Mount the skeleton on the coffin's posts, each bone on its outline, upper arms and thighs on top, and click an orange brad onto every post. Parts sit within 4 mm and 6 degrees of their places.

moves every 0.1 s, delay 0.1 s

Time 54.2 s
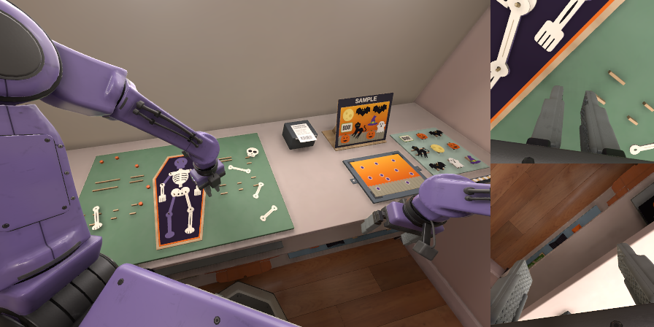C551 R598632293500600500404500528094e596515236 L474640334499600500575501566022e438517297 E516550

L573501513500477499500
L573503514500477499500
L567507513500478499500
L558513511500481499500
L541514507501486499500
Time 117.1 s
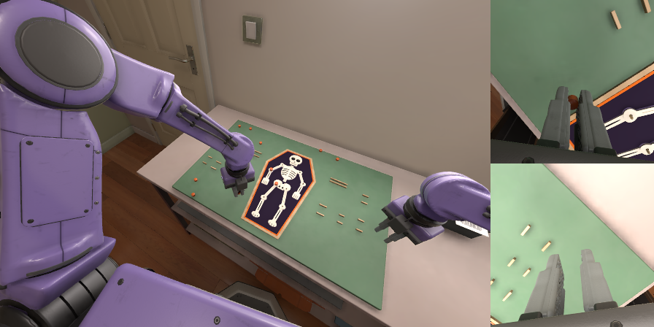C551 R598632293500600500538500408022e629551220 L497640332499600500594501533012e452522301 E516550

L546512502
L530512501
L516509501
hold
L502502500
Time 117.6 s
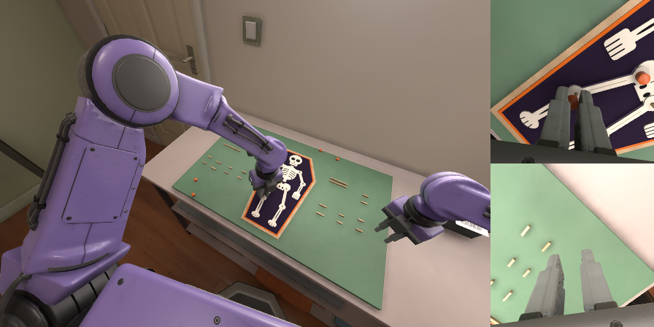C551 R598632293500600500538500408022e629551219 L516644332500600500594500533012e465529304 E516550

hold
hold
L500502500
L500504500
L500506500
L500507500
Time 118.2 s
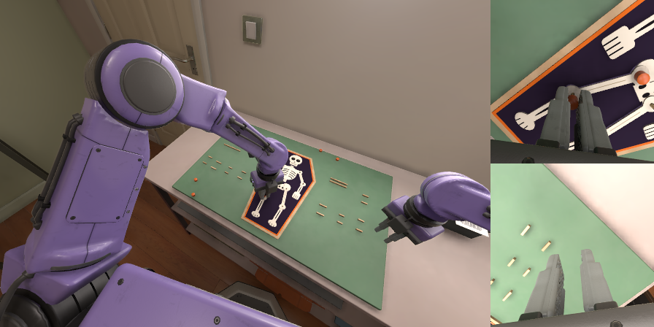C551 R598632293500600500538500408022e629552219 L517646333500600500594500533012e466530304 E516550

L500507500
L500506500
hold
hold
hold
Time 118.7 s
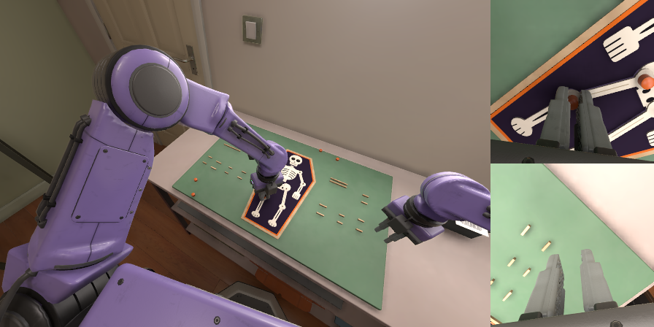C551 R598632293500600500538500408022e629552219 L517648333500600500594500533012e467531305 E516550

L499500500500500500510
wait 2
L500500500
L500499500
L500493500
L501487500
